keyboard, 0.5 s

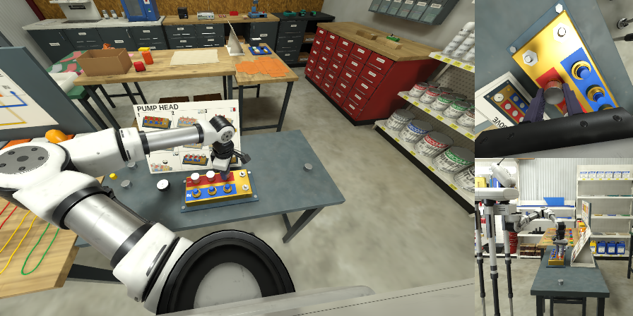R -47 525 368, 0 100 1, -24 1 -97, 33. Base. Head -7 50. Camera 607, 0 76 65, 100 0 0

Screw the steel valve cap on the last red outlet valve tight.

> e64 x11
